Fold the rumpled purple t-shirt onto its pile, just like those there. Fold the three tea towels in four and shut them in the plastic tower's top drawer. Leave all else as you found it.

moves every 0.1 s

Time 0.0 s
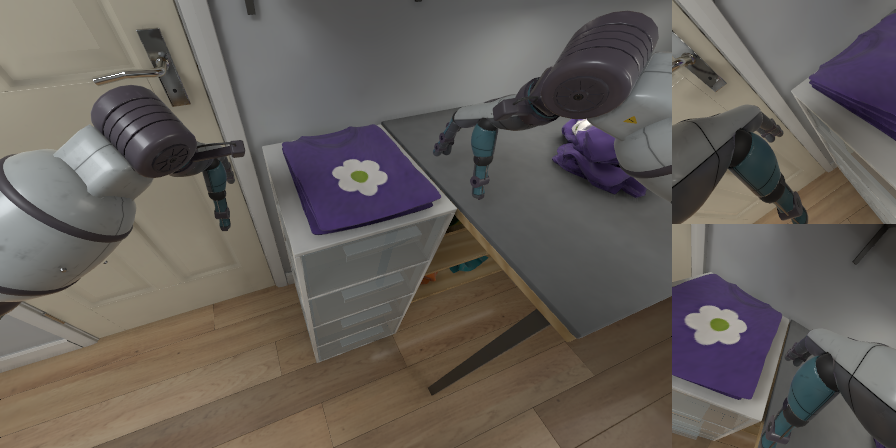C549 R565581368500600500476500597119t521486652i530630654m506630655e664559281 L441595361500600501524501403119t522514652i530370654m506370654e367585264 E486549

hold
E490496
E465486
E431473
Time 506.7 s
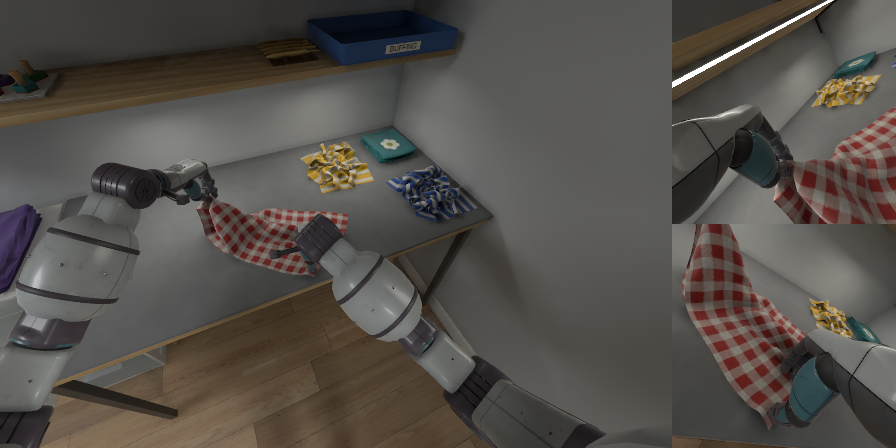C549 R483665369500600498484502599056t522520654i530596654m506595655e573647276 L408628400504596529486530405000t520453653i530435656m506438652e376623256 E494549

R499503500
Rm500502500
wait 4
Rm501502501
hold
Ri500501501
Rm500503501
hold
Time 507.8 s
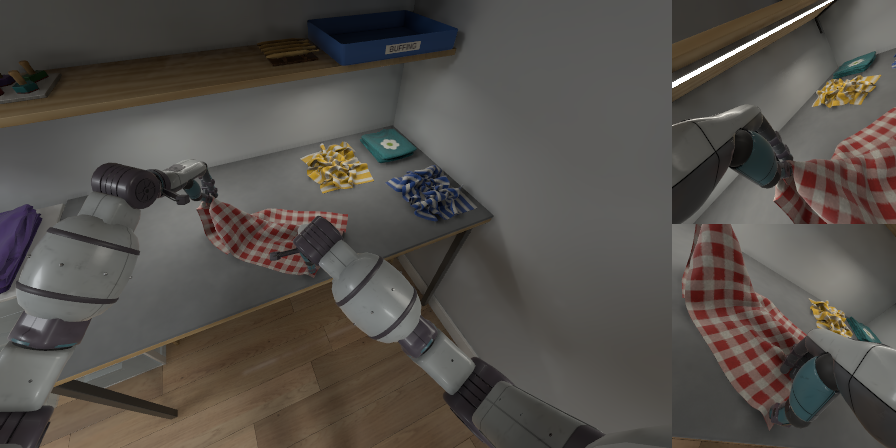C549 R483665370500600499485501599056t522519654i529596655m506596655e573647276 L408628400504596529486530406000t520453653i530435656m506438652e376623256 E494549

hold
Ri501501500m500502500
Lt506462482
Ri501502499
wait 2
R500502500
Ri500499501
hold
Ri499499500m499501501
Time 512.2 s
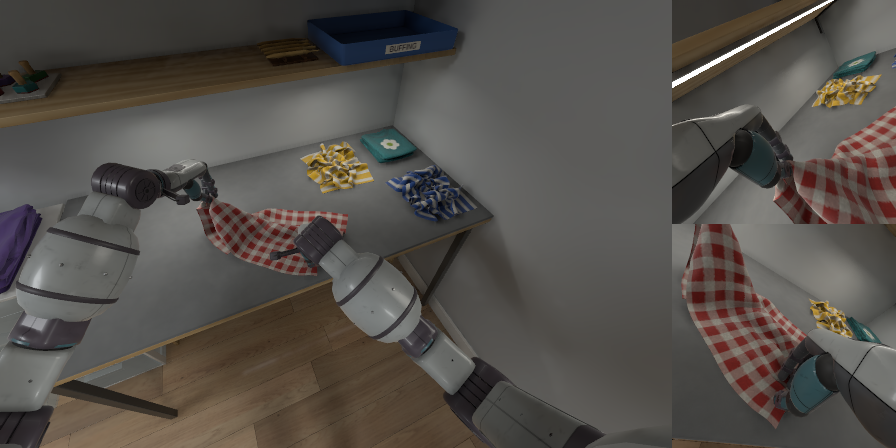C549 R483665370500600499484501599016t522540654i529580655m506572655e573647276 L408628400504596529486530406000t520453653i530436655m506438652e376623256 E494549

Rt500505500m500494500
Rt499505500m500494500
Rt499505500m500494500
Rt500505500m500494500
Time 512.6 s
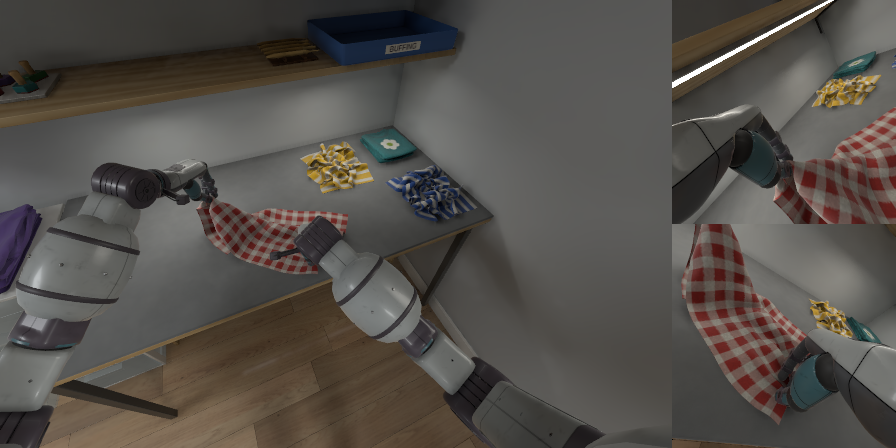C549 R483665370500600499484501599006t521546654i529580655m506565655e573647276 L408628400504596529486530406000t520453653i530436655m506438652e376623256 E494549

Rt500506500m500494500
Rt500506499m500496499
Rt500507499m500498499
Rt501511496i500493498m501495497
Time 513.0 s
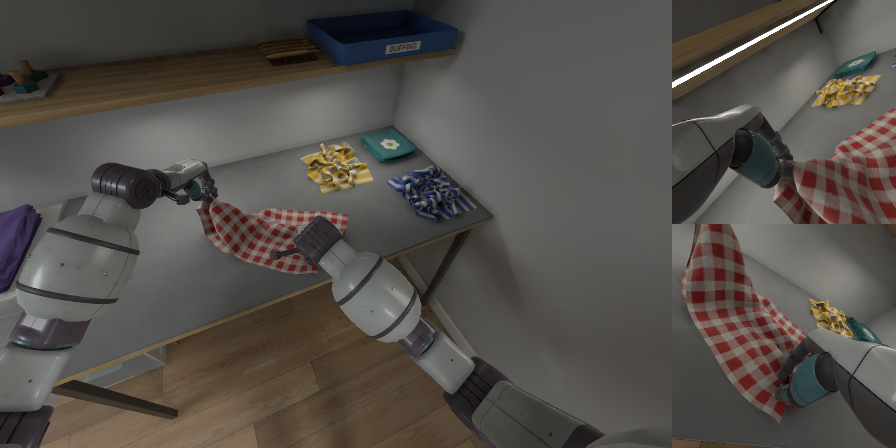C549 R483665370500600498484502599003t522549654i529580655m505563655e573647276 L408628400504596529486530406000t520453653i530436655m506438652e376623256 E494549

Rt502525490i500484495m501490495
Rt504536483i500477491m502486493
Rt504537482i500479492m502484492
Rt503536482
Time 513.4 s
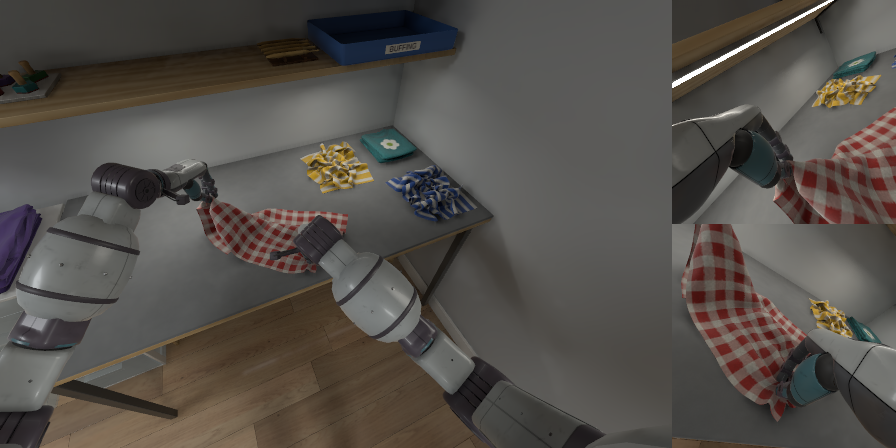C549 R483666370500600498484502599000t524554653i531573653m504560654e573647276 L408628400504596529486530406000t520453653i530436655m506438652e376623256 E494549

hold
R499501501m503492496
Rm501498499
Rm500497498
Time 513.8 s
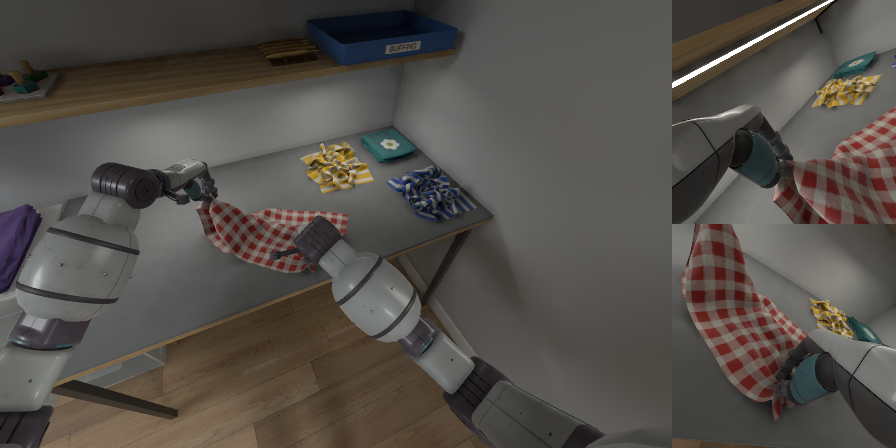C549 R483666370500600498484502599000t524557652i531573654m507551650e573647276 L408628400504596529486530406000t520453653i530436655m506438652e376623256 E494549

hold
R500502501
R500502502
hold
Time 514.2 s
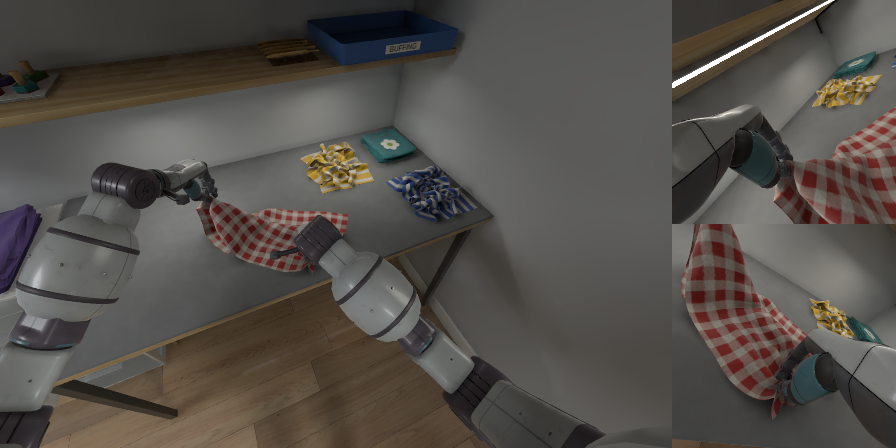C549 R483666370500600498484502599000t523558651i531574654m507549648e573647277 L408628400504596529486530406000t520453653i530436655m506438652e376623256 E494549

hold
R500502501
R500502502i498479491
hold
R500502502
hold
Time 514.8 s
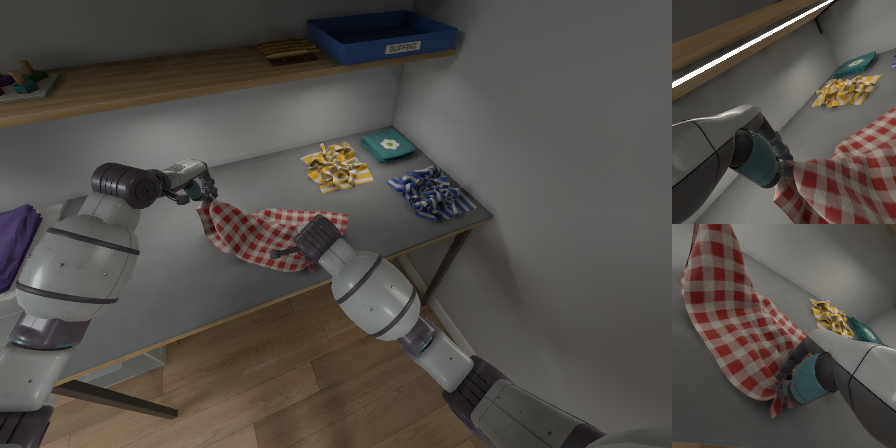C549 R483666371500600498484502599000t522558651i531574654m507550648e573647277 L408628400504596529486530406000t520453653i530436655m506438652e376623256 E494549

R500503502
hold
Rm500499500
R500503502
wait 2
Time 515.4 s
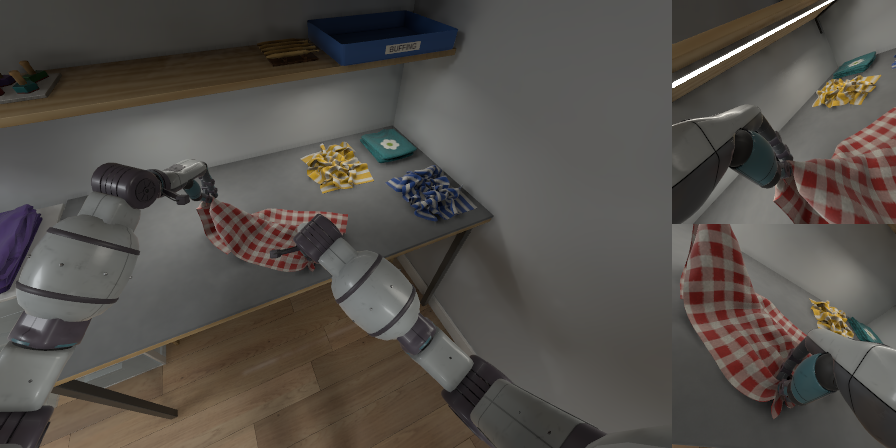C549 R483666371500600498484502599000t522558651i531574654m507550649e573647277 L408628400504596529486530406000t520453653i530436655m506438652e376623256 E494549

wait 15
R500498501
R500494501
R500490501
R501489500
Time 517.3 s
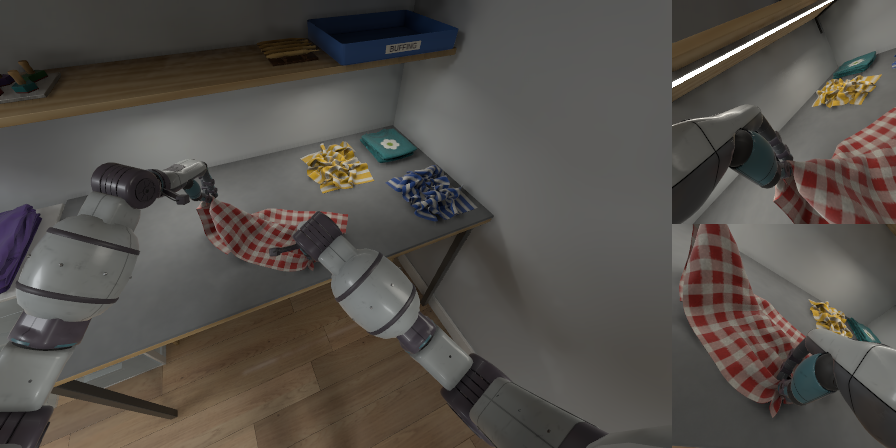C549 R483663371500600498484502599000t522558651i531574654m506550649e572646278 L408628400504596529486530406000t520453653i530436655m506438652e376623255 E494549

R502487499502499500500
R504486498503499500500
R504486498504499500500e510498502
R504486498504498501500e511498501
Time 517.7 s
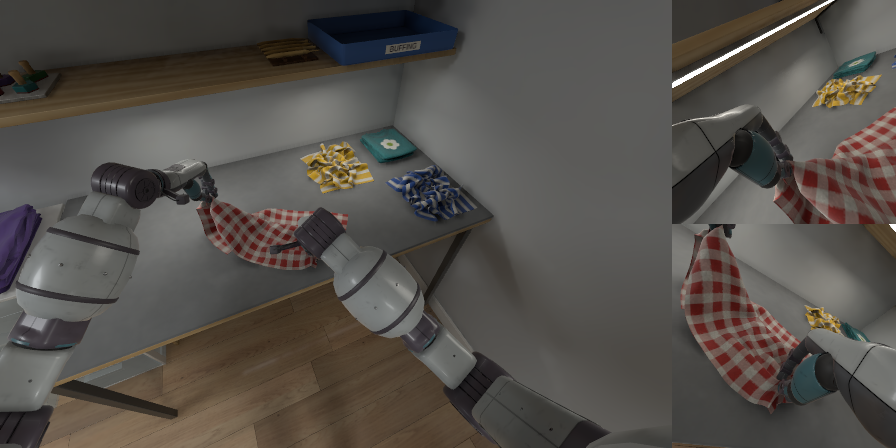C549 R484658371500600502483498599000t522559651i531574654m506550649e574646279 L408628400504596529486530406000t520453653i530436655m506438652e376623256 E494549

R505486499504498501500
R505486498503498501500
R504486498503498501500
R504487498504499501500
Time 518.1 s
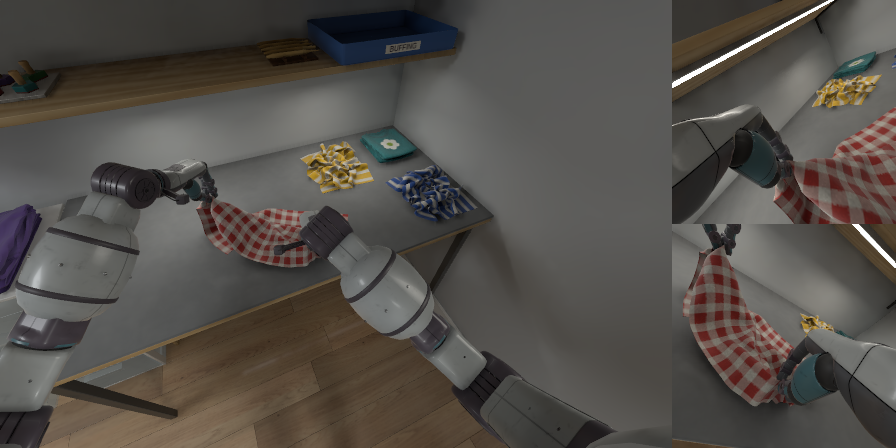C549 R486651370498600507480492598000t522558651i531574654m506550649e578645278 L408628400504596529486530406000t520453653i530436655m506438652e376623256 E494549

R503492499
hold
hold
hold
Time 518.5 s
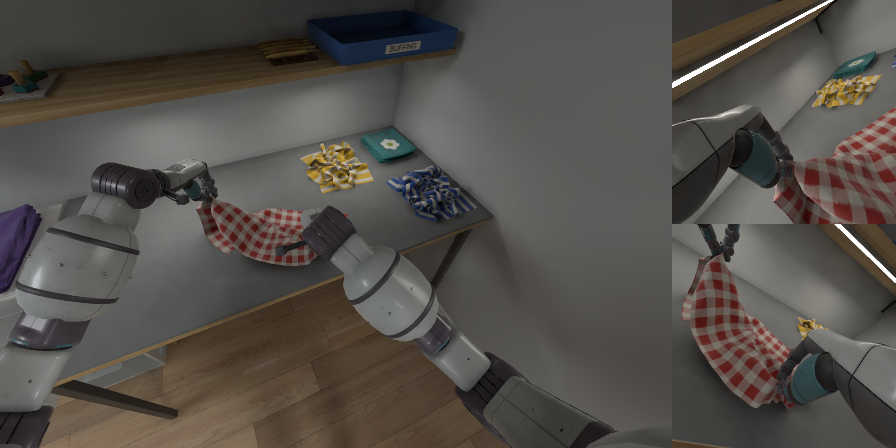C549 R486649370498599510480490597000t522558651i531574654m506550649e579645278 L408628400504596529486530406000t520453653i530436655m506438652e376623256 E494549

hold
hold
hold
hold
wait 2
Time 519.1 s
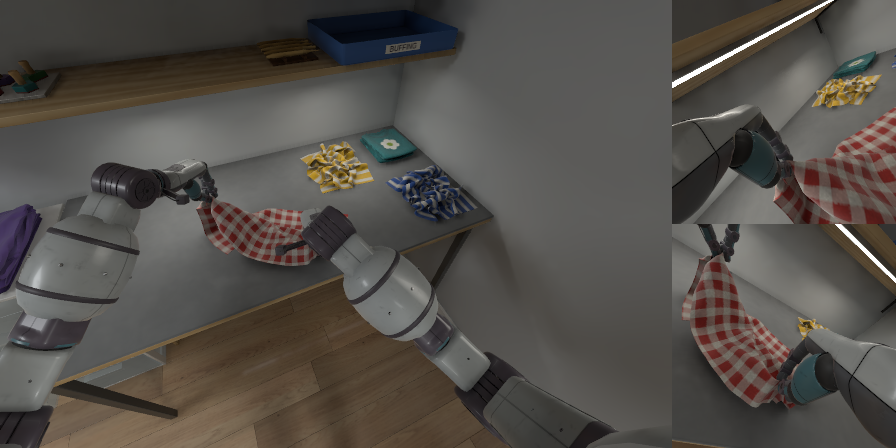C549 R486649370498600510480490598000t522558651i531574654m506550649e579645278 L408628400504596529486530406000t520453653i530436655m506438652e376623256 E494549

R503491500502499500500 L500496495
R505482499503498500500 L500491490501499500500
R507477498504498501500 L501488487
R507479497504498501500 L502489486501499500500
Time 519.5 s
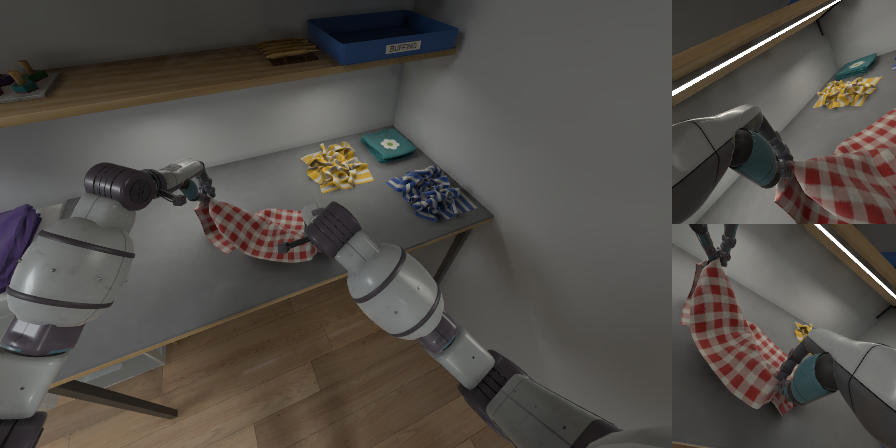C549 R488643370497599514478486597000t522558651i531574654m506550649e581644279 L408625397504595530487530406000t520453653i530436655m506438652e374623253 E494549

R507480498503498501500 L501489487
R507479499503498501500e510495505 L500490488501499500500
R507479499504498501500e511495505 L500490488e499502492
R507479499504498501500 L501489488500499499500e499502493
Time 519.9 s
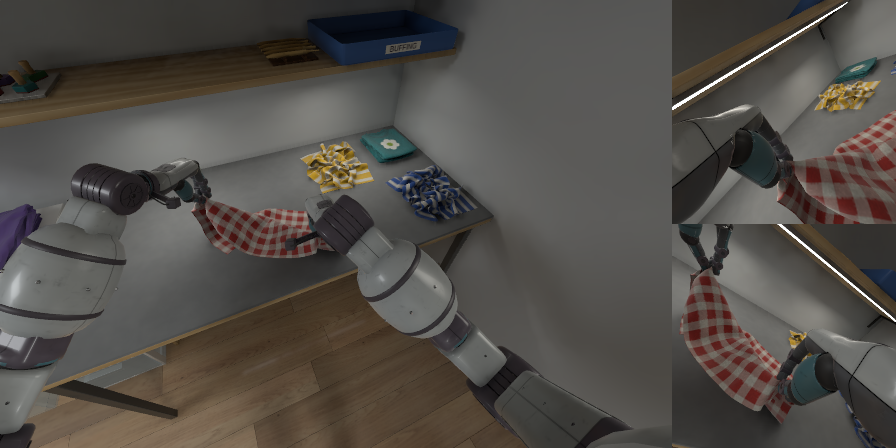C549 R491634370495598519475480595000t522558651i531574654m506550649e585643280 L409620392504595532488532406000t520453653i530436655m506438652e373623249 E494549

R507479498503498501500 L501490488500499499500
R507478499503498501500 L500489488501499500500
R507478498504498501500 L501490487501499500500
R507479498504498501500 L501489487501499500500
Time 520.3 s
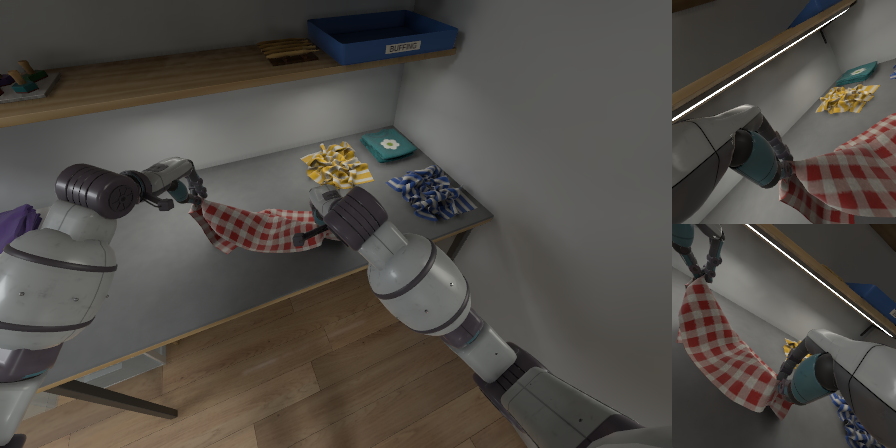C549 R494625369493597524473475593000t522559651i531574654m506550649e588641282 L409616386504594533490533406000t520453653i530436655m506438652e372623245 E494549

R507479499504498501500 L501489487
R507479499503498501500 L501489488500499500500
R507480499502498501500 L501487488501498500500
R506482499502498500500 L501485487
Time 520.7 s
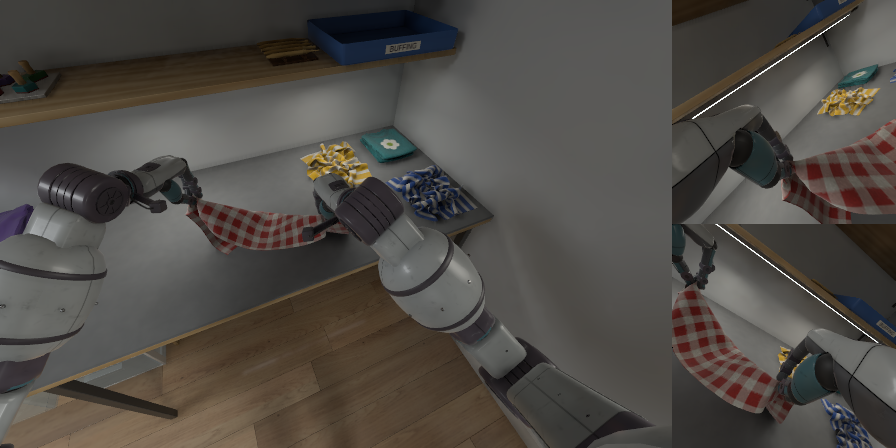C549 R497616369490595528471470591000t522559651i531574654m506550649e591639284 L409611381503594535492535407000t520453653i530436655m506438652e370623242 E494549

R506482499502498500500 L502484487501499500500
R506481498502498501500 L502484487501499500500
R507482498501498501500 L502484487500498500500
R507482499501498501500e508492508 L502483487500498500500
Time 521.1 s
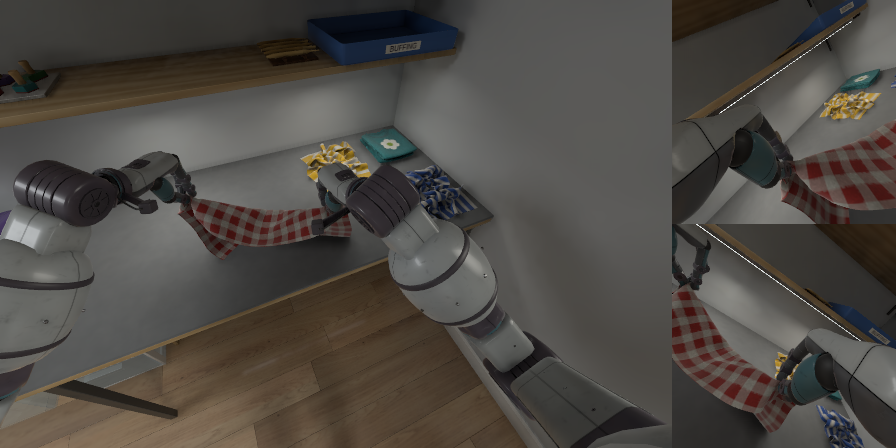C549 R499608368489595531468467589000t522559651i531574654m506550649e593637286 L410604375502593536494536407000t520453653i530436655m506438652e369621240 E494549

R506482500501498501500 L502483487501499500500
R506483499502498500500 L502484487501499500500
R506482498502498500500 L502484486501498500500
R506482498502498501500 L502484486
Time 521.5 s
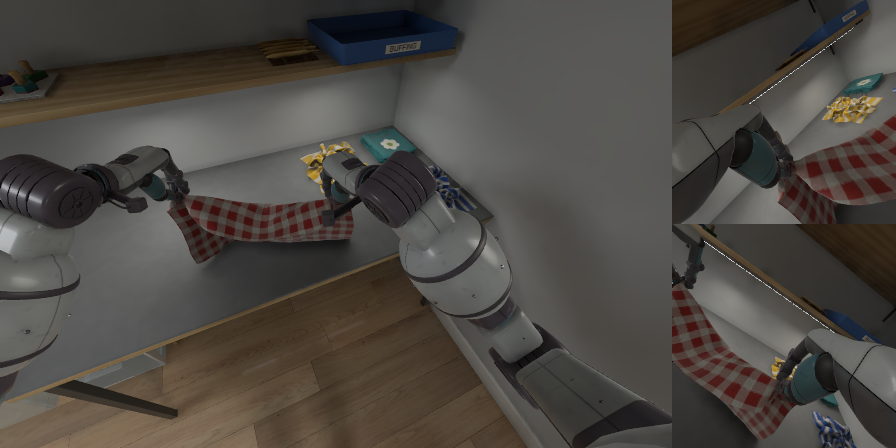C549 R502600368487594533466465587000t522559651i531574654m506550649e596634290 L411597370502593538496538408000t520453653i530436655m506438652e367620239 E494549

R507482499501497501500 L502485487500499500500
R507483499501497501500 L502484487501499500500
R507482499502498501500 L502484487501498500500
R506482499502498500500 L502484487
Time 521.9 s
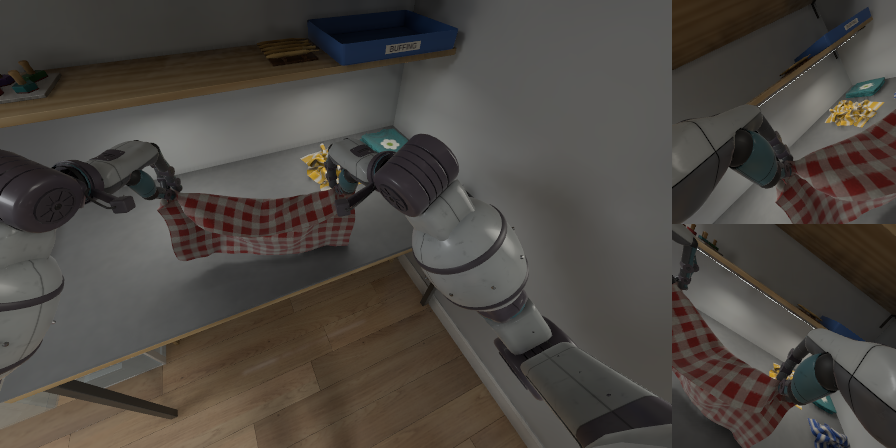C549 R505592368485593534463462585000t522559651i531574654m506550649e598631292 L412590364501592539498539408000t520453653i530436655m506438652e365619238 E494549

R506482499501498500500 L502483487501499500500
R506482499501498501500 L502484487501498500500
R506482499502498501500 L503485487
R506483499502498501500 L502485488500499500500
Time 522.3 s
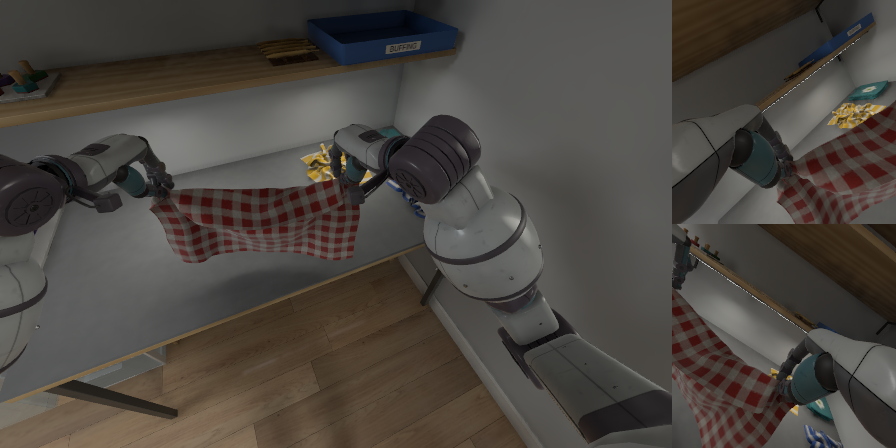C549 R507585367483592536461460583000t522559651i531574654m506550649e600628296 L413583358500591540500540409000t520453653i530436655m506438652e364617238 E494549

R504489499 L501490492
hold
L500500500500500500500
hold
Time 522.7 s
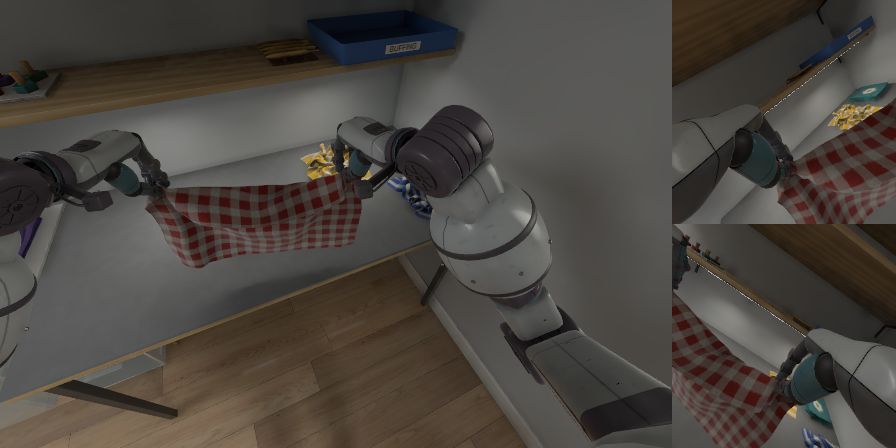C549 R508582367482591536460459582000t522559651i531574654m506550649e601627297 L413581356500591541500541409000t520453653i530436655m506438652e363616238 E494549

hold
hold
hold
hold
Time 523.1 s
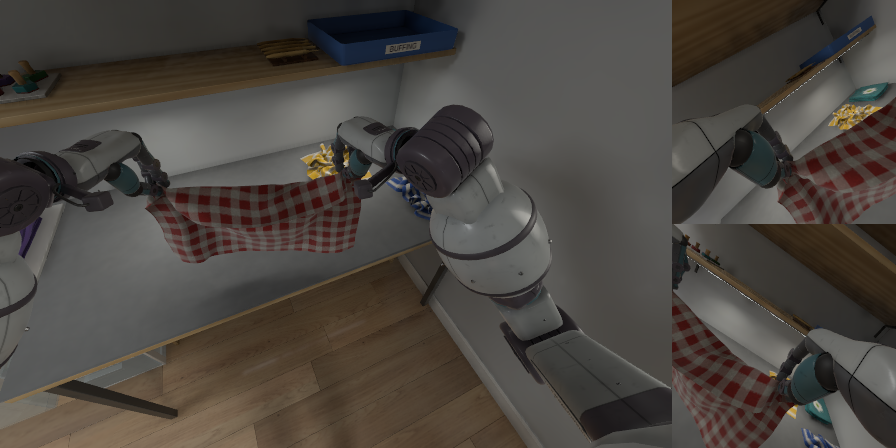C549 R508582367482591536460459582000t522559651i531574654m506550649e601627297 L413581356500591541500541409000t520453653i530436655m506438652e363616238 E494549

hold
hold
hold
hold
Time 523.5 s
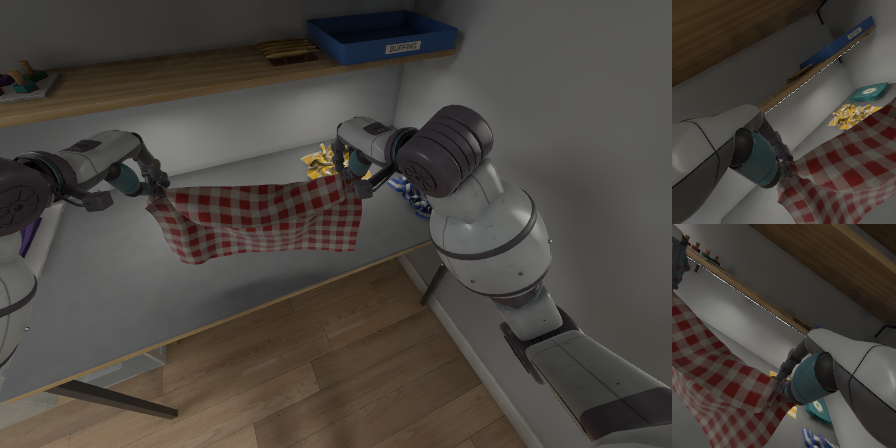C549 R508582367482591536460459582000t522559651i531574654m506550649e601627297 L413581356500591541500541409000t520453653i530436655m506438652e363616238 E494549

hold
hold
hold
hold
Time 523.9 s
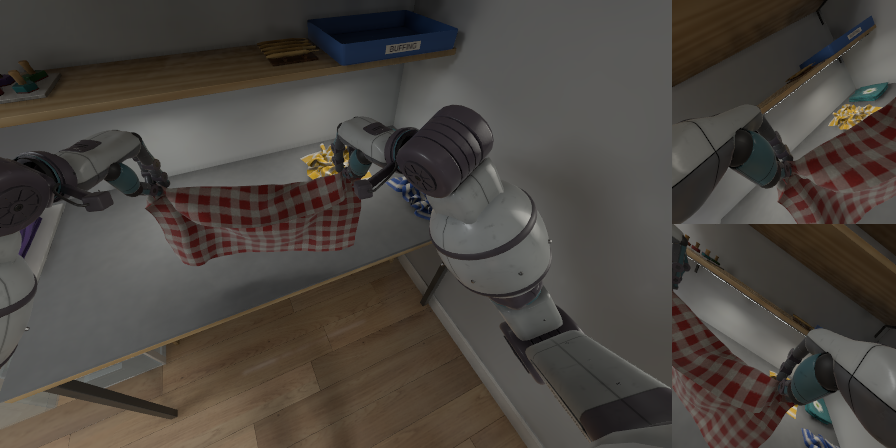C549 R508582367482591536460459582000t522559651i531574654m506550649e601627297 L413581356500591541500541409000t520453653i530436655m506438652e363616238 E494549

hold
hold
B499501501
B497505505
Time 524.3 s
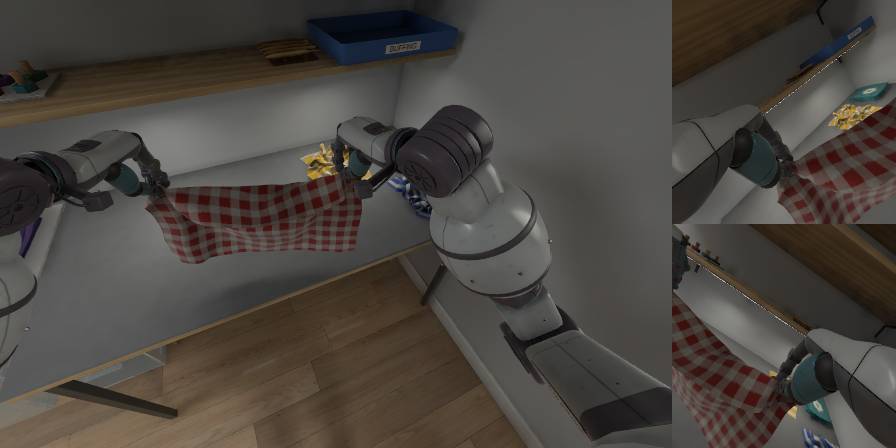C549 R508582367482591536460459582000t522559651i531574654m506550649e601627297 L413581356500591541500541409000t520453653i530436655m506438652e363616238 E494549

B494510511
B490517517
B485522523
B482527529
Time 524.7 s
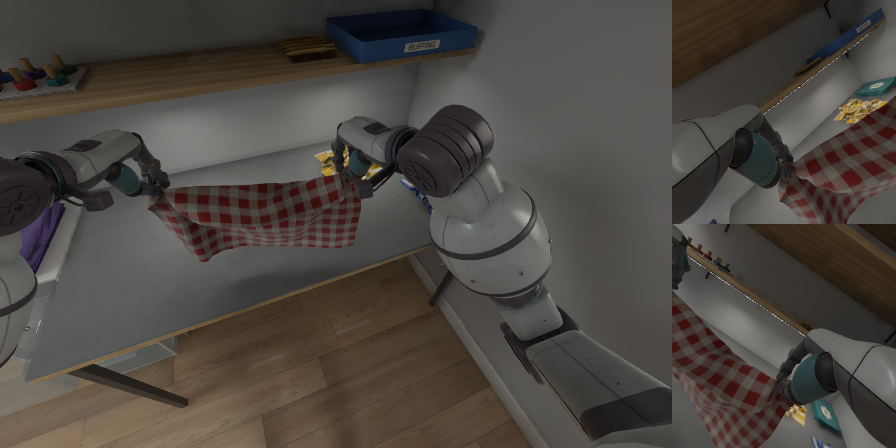C549 R508582367482591536460459582000t522559651i531574654m506550649e600627296 L413581356500592540500540408000t520453653i530436655m506438652e362616237 E494549

B479531533
B478534536
B477535537
B477535537
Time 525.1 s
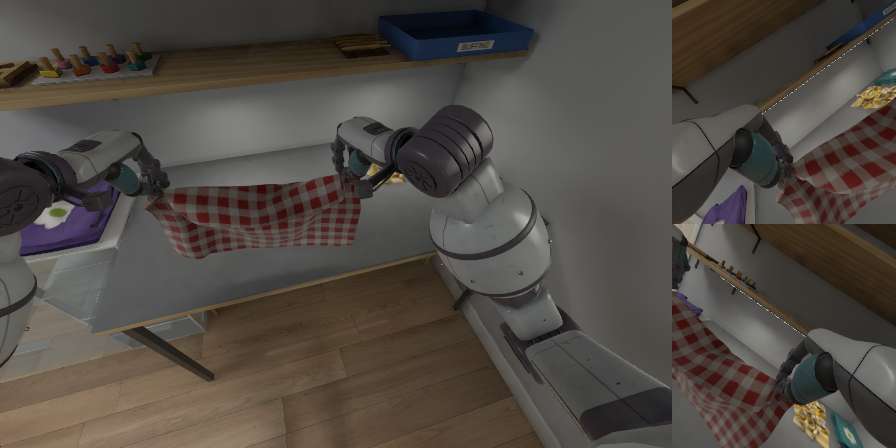C549 R508582367482591536460459582000t522559651i531574654m506550649e601627297 L413581356500591541500541409000t520453653i530436655m506438652e363616238 E494549

B477534536
B478532534
B480529531
B483525527
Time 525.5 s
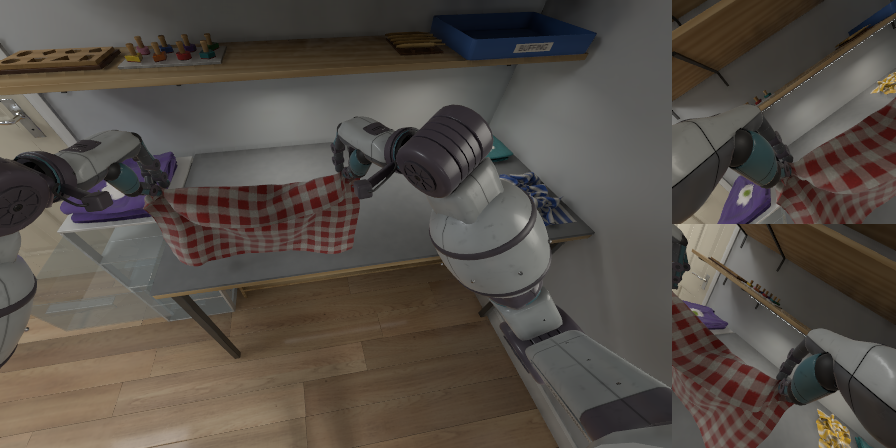C549 R508582367482591537460459582000t522559651i531574654m506550649e601627297 L413581356500591541500541409000t520453653i530436655m506438652e364616238 E494549

B487520522
B491514516
B495508509
hold
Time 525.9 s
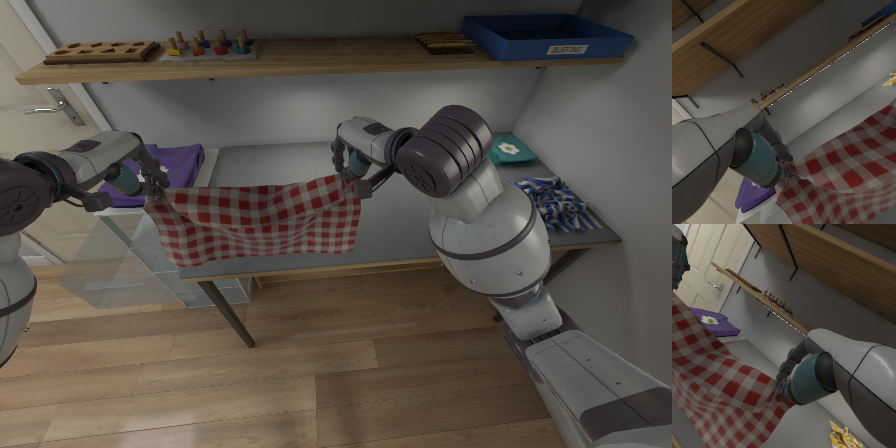C549 R508582367482591537460459582000t522559651i531574654m506550649e601627297 L413581356500591541500541409000t519453653i530436655m506438652e364616238 E494549

hold
hold
E501500
E509500
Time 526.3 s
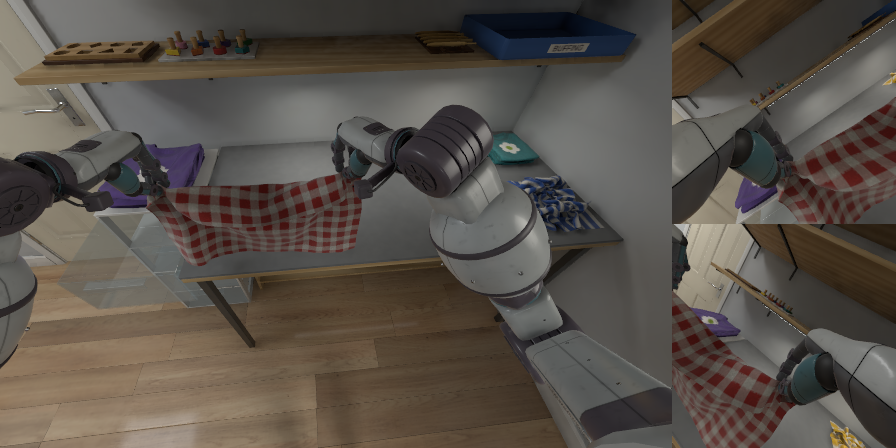C549 R508582367482591536460459582000t522559651i531574654m506550649e600627296 L413581356500591541500541409000t519453653i530436655m506438652e363616238 E494549

E520500
E526500
hold
hold
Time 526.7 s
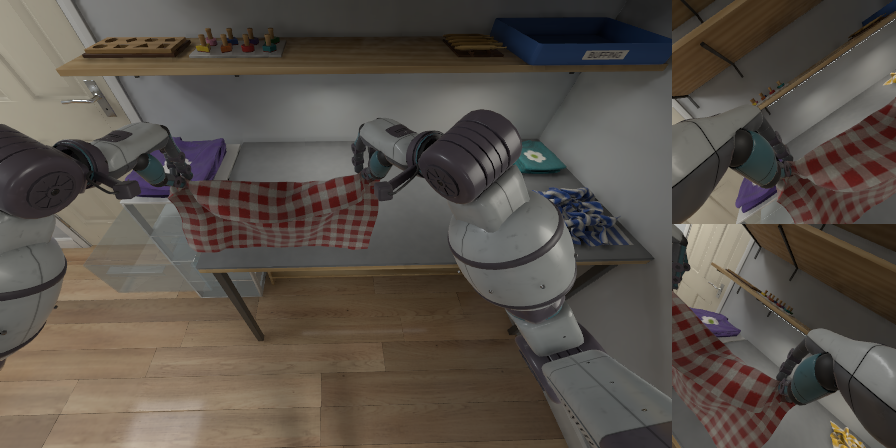C549 R519582366485591538467459585000t522559651i531574654m506550649e605627288 L424581363503591540492541409000t519453653i530436655m506438652e364616250 E499549

hold
hold
hold
hold
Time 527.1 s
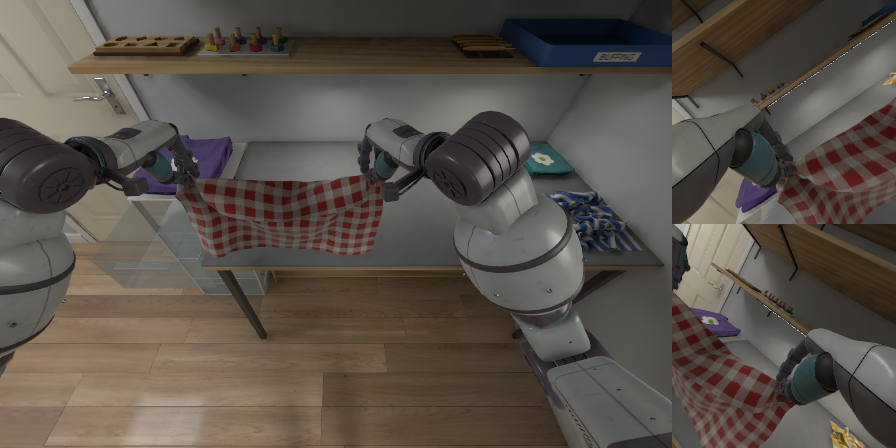C549 R521582366486591538468459586000t522559651i531574654m506550649e606627287 L426581364504591540491541409000t519453653i530436655m506438652e364616252 E500549

hold
hold
hold
hold
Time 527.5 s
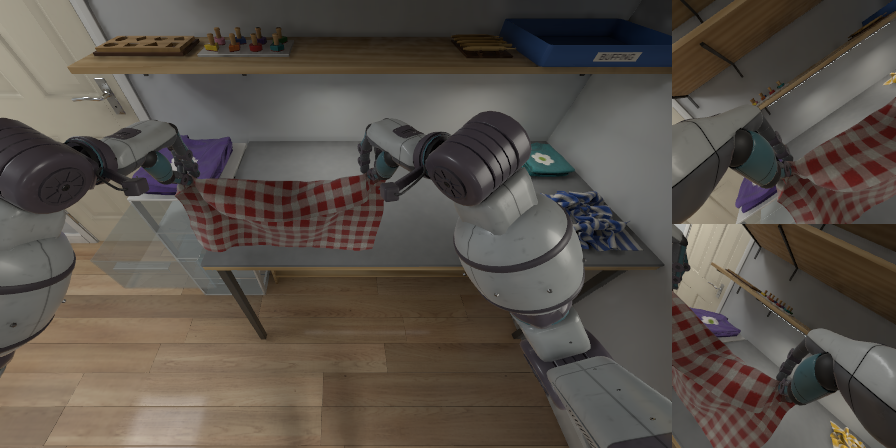C549 R521582366486591538469459586000t522559651i531574654m506550649e606627287 L426581364504591540491541409000t519453653i530436655m506438652e364616252 E500549

hold
hold
hold
hold
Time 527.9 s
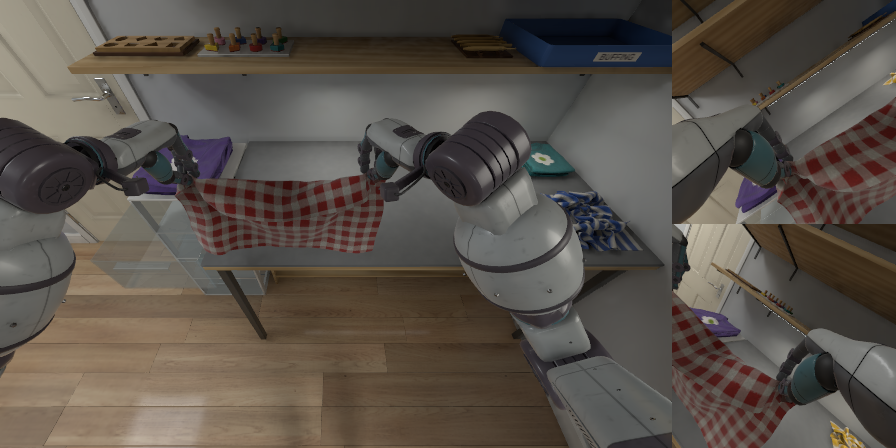C549 R521582366486591538469459586000t522559651i531574654m506550649e606627287 L426581364504591540491541409000t519453653i530436655m506438652e364616252 E500549

hold
hold
hold
hold
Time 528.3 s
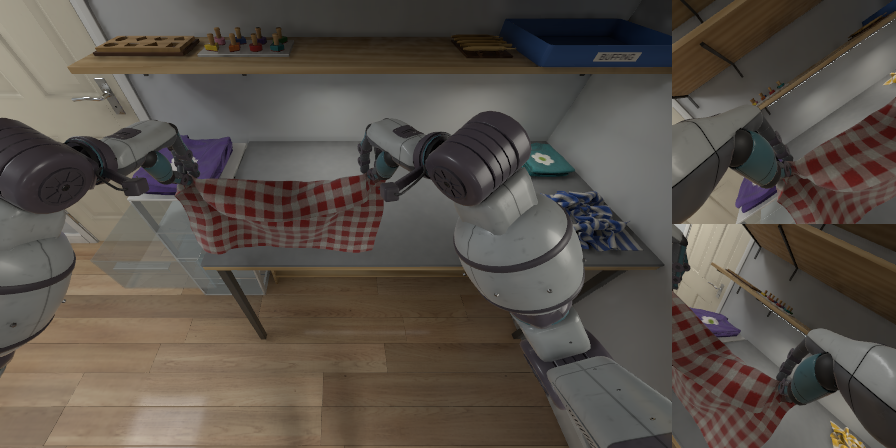C549 R521582366486591538468459586000t522559651i531574654m506550649e606627287 L426581364504591540491541409000t519453653i530436655m506438652e364616252 E500549

hold
hold
hold
hold
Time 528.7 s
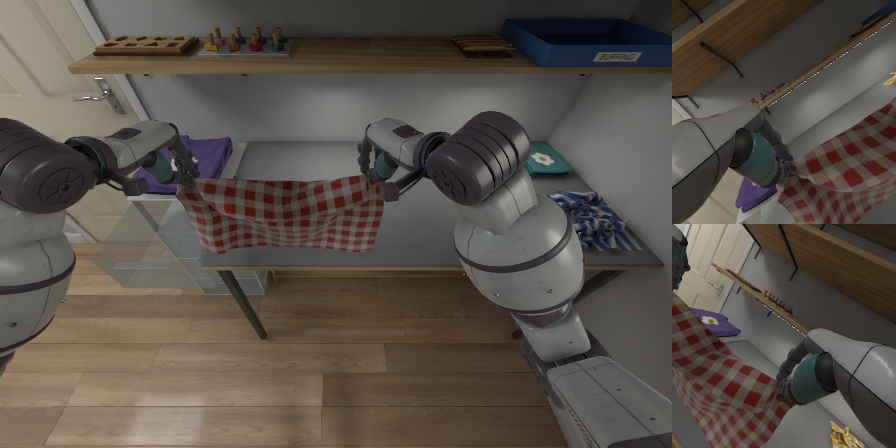C549 R521582366486591538468459586000t522559651i531574654m506550649e606627287 L426581364504591540491541409000t519453653i530436655m506438652e364616252 E500549

hold
hold
hold
hold
hold
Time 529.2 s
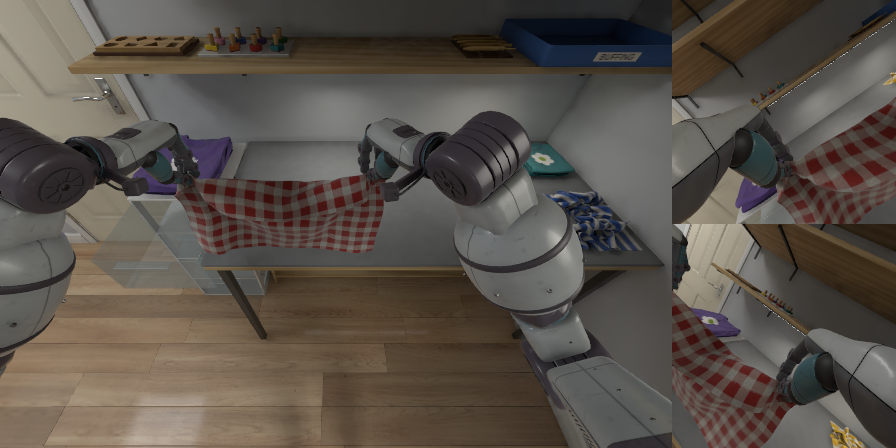C549 R521582366486591538468459586000t522559651i531574654m506550649e606627287 L426581364504591540491541409000t519453653i530436655m506438652e364616252 E500549

R507508495498503499500 L507508495498501500500
R515516490497506499500 L515516491497502500500
R519520487496507499500 L519520489496502500500
R519519487496506499500 L519519489495502501500
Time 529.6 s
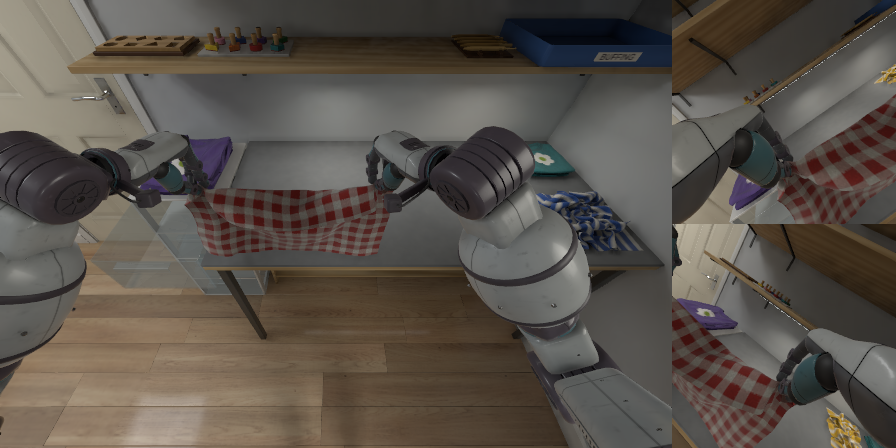C549 R526587362489593535474463589000t522559651i531574654m506550649e609629281 L431586361505593537489537408000t519453653i530436655m506438652e365618250 E500549

R518520489496506498500 L518519490495502501500
R516521491495506498500 L517521492496502501500
R514523493496504499500 L514523494497502500500
R512525495497502499500 L512525496497501500500
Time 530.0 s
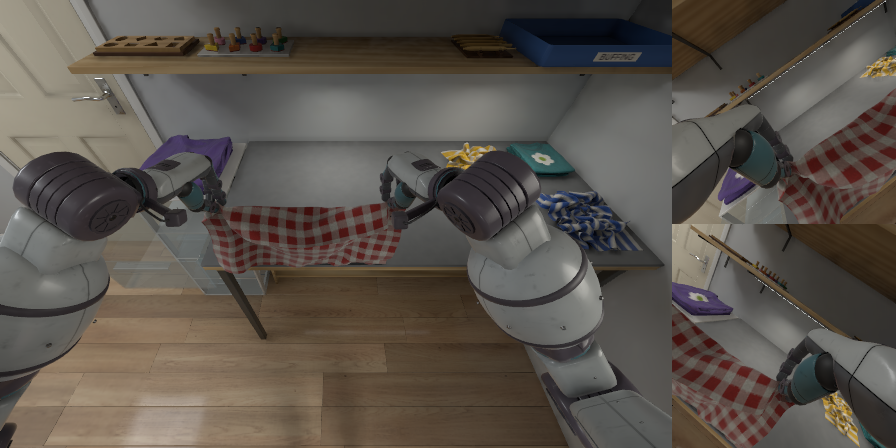C549 R533597358493595530480469593000t522559651i531574654m506550649e613631272 L438595358505595531486532406000t519453653i530436655m506438652e368621249 E500549

R512526497 L512527497497500500500
R512527498499500499500 L512527498498500500500
R511528499498500500500 L511528499498500500500
R510528499498500500500 L510528499498500501500
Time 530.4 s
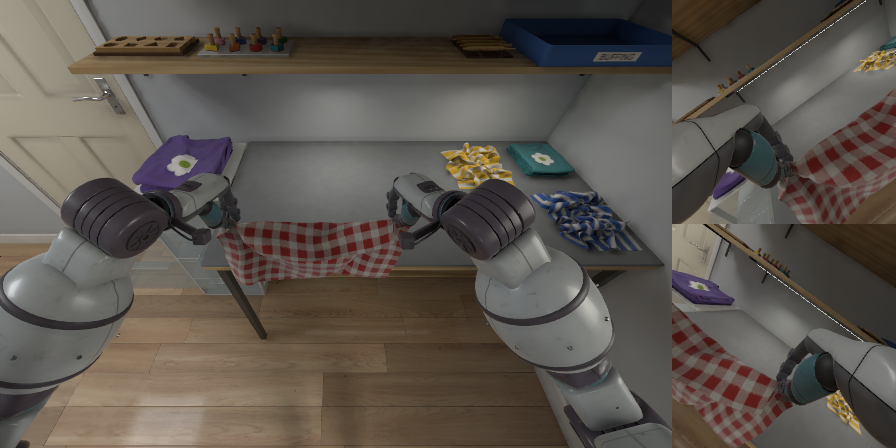C549 R538608357494596528481472594000t522559651i531574654m506550649e618633261 L442607357505596528486528405000t519453653i530436655m506438652e371625245 E500549

R510528499498500500500 L510528499
R511528499 L510528498498500500500
R510528499499500500500 L509528499498500500500
R509528500498500499500 L508527500
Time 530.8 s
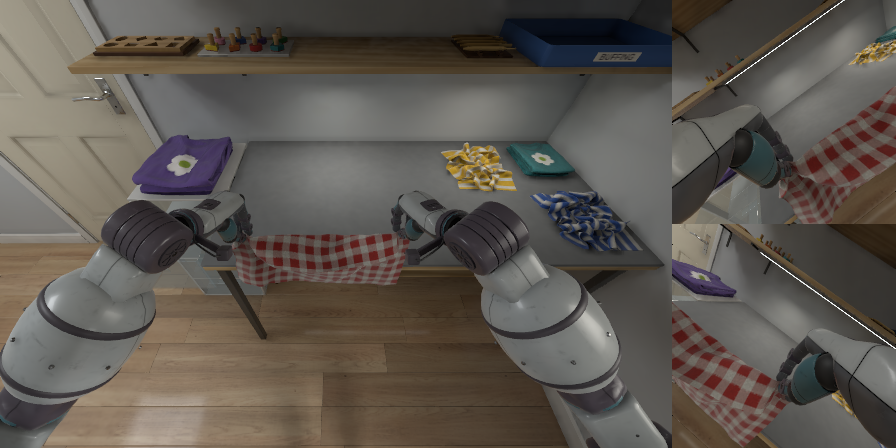C549 R543620357495597525480474595000t522559651i531574654m506550649e622634250 L447619356504597525486526404000t519453653i530436655m506438652e375630241 E500549

R507528502 L507528501498500500500
R505528504499500500500 L505529503
R504529505498500500500 L504529505498500501500
R503529505 L503529505
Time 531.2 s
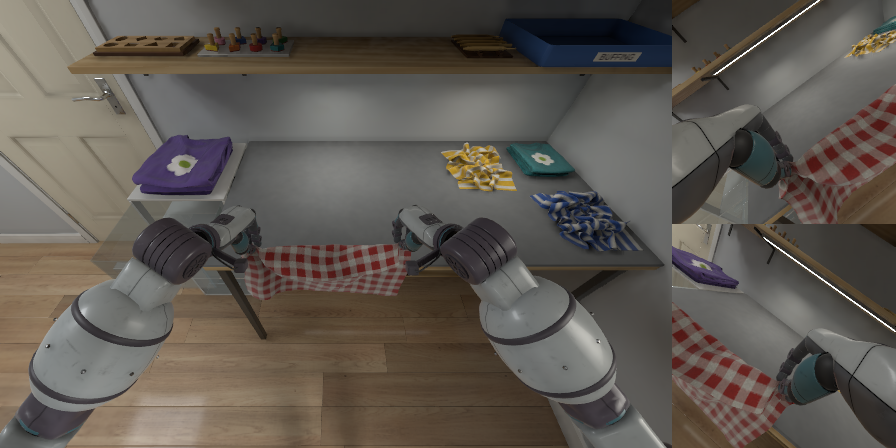C549 R545633358495597522480477595000t522559651i531574654m506550649e623635244 L449632357504597522486523404000t519453653i530436655m506438652e379633237 E500549

R503529505499500500500 L503528506499500500500
R503529505498500500500 L503529505498500500500
R503526508 L502527507
R503524511499500500500 L502524510499500500500
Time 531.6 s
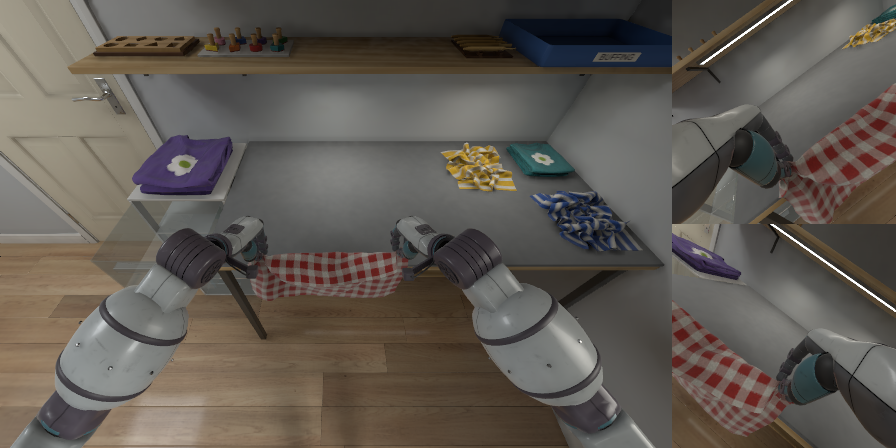C549 R547645361496598520480479596000t522559651i531574654m506550649e622636240 L450644360503598520486521403000t519453653i530436655m506438652e382635235 E500549

R502519515 L502519515
R501513519e496501511 L501513520
R501510523e496500516 L500510523
R501507526e494501518 L500508525
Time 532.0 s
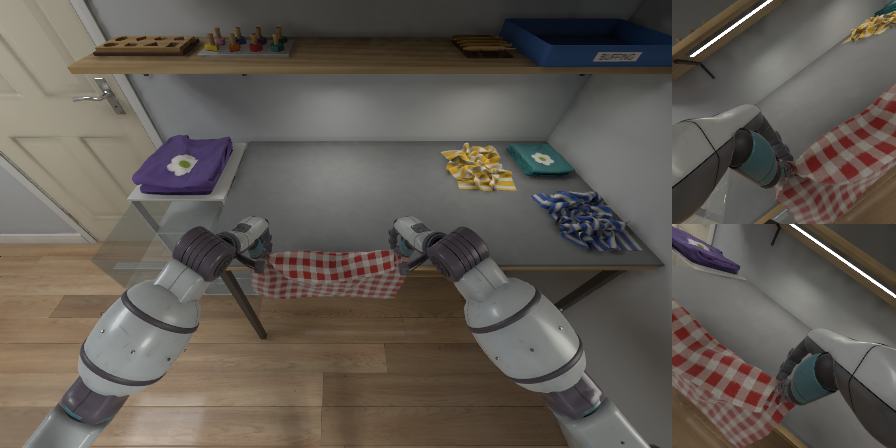C549 R547651368496598519480480596000t522559651i531574654m506550649e621636244 L451650368503598519486520403000t519453653i530436655m506438652e385637240 E500549

R500506526e492501519 L501506526
R500506526e491501519 L500506526
R500506527e491500519 L500506527
R500505528e491499520 L500505528
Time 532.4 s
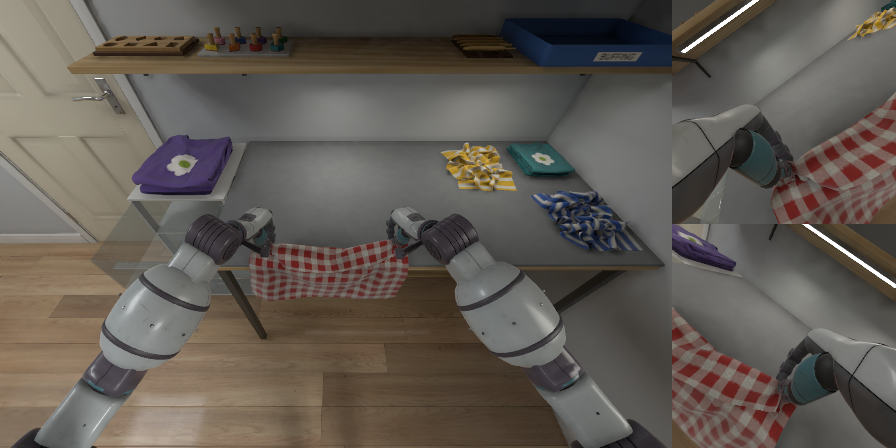C549 R547654379496598519480480596000t522559651i531574654m506550649e617637252 L451653379503598519486519403000t519453653i530436655m506438652e388637248 E500549

R500503529 L500503529
R501504530 L500504529
R501503531 L500503531
R501502532 L500502532
